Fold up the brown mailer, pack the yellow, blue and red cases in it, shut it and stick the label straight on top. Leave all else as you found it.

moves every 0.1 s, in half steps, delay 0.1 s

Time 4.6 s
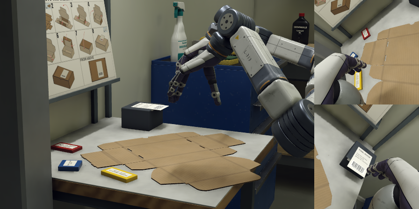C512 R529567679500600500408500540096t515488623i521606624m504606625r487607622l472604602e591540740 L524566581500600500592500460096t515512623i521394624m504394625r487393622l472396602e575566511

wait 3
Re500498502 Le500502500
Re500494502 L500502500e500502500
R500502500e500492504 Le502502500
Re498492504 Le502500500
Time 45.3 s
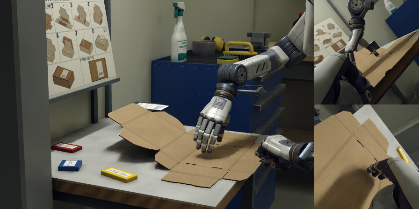C512 R541608619483598507462500408096t515488623i521606624m504606626r487607622l472604602e612546697 L573610581467576556540565435000t521456580i517452625m506457574r490459566l478461559e612543472

hold
R500510500 L498516498506502505500
R500518498 L496532496515504509500
R500526498 L492544495521506512500
R500524498500502500500 L492542497523506512500
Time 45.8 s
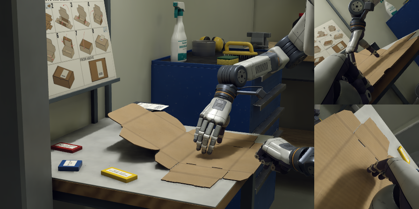C512 R541609619483598507462500408096t515488623i521606624m504606626r487607622l472604602e613547696 L572612581465573559537568437000t521456580i517452625m506457574r490459566l478461559e608545472

R500526500 L484528503519506510500
R502524500 L477510512513504507500
R500524502 L471484514
L473464512
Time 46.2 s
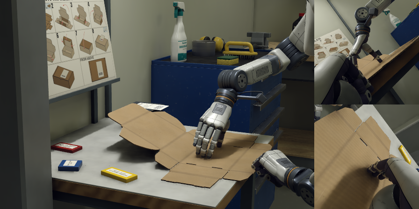C512 R541612619482598505461498408096t514487622i521606624m503605625r487607622l472604602e613548695 L569617582463562569529579446000t521456580i517452625m506457574r490459566l478461559e599551476

Rm501503500 L473450510
Rt501502501i501500500 L469448513498502498500
Rt501503501m502504501 L459450515494506497500
L454454520490512495500i499494502
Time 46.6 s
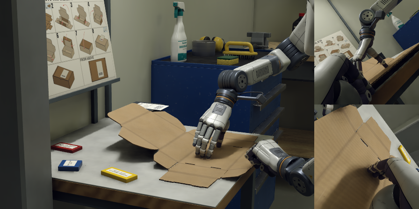C512 R540612618482598506460498408096t514486622i520606624m502604625r487607622l472604602e613548695 L565610584463562569529578445000t521456580i518459622m506457574r490459566l478461559e598549473

Rt502503501m503504501 L446460523486516495500i499493503
Rm504503501 L442468525483518493500i498490504
Ri501499500 L436478523481520494500i498487505
Rt503502501i501497501m505503501 L436488523481520492500
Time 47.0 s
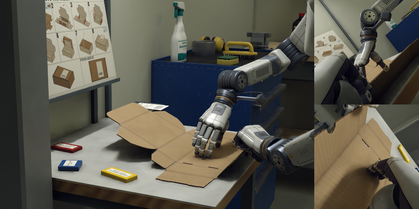C512 R540612619481598506460498408096t514488623i521606624m502606625r487607622l472604602e613548695 L556602588474571566526571434000t521456580i518457623m506457574r490459566l478461559e587546470

R506522501i501496501m505503500 L434500522481522494500i498489503
Rt504502501i500495502m506503500 L437510519482520496500i498490503
Ri500494502 L439524513484520497500
Ri500493502m505501500 L447530510488518497500i498491502
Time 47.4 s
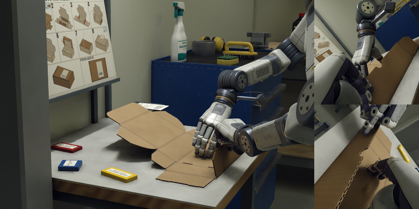C512 R540612619481598506460498408096t513487623i521605624m504609625r487607622l472604602e613548695 L546602591486579560518561423000t521456580i517451625m506457574r490459566l478461559e568544472

Rt505503501i500492502m504499500 L460524503i498493502
Ri500492502 L478514502496504498500i499496501
Rt506503501i502491502m502498500
Rt506504502i502490503m501497501 Li499496501
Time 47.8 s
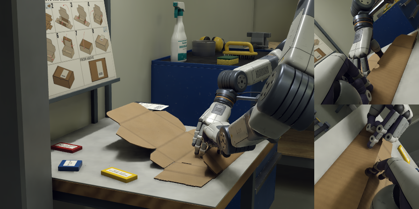C512 R540612618481598505460497408096t513486622i519604624m506610625r487607622l472604602e613548695 L542605592491581558514559420000t521456580i517448626m506457574r490459566l478461559e558542474

Rt507504502i503489503m501496501
Rt507505502i503488503m500496501 Li499497501
Rt507505502m500496501
Rt507506502i504489503m499495501 L496502496498496502500
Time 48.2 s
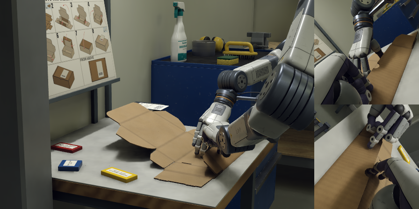C512 R540612618481598505461497408096t514486622i519603625m506609625r487607622l472604602e613548695 L542605592491581558514559420000t521456580i517448626m506457574r490459566l478461559e558542474

Rt508506502 L511484491502490502500i499500500
Rm498495501 L525468482504488502500i499501500
Rt507507502i504489502 L538460477506486501500i500502499
Ri504489502m498496501 L542460472506490501500i499500500
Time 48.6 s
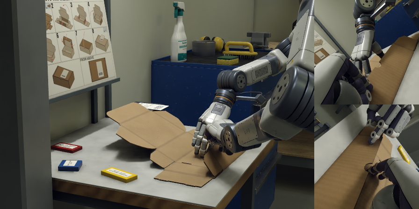C512 R540612618482598505461497408096t515486622i520602625m506607625r487607622l472604602e613548695 L544602591488580558517560422000t521456580i517448626m506457574r490459566l478461559e566542471

Rt507508503 L544462472i499498501
L517456464502502502500i499497501
Rt507508503i504488503 L472444458502510502500i500503499
Rt507508502 L432438456504516502500
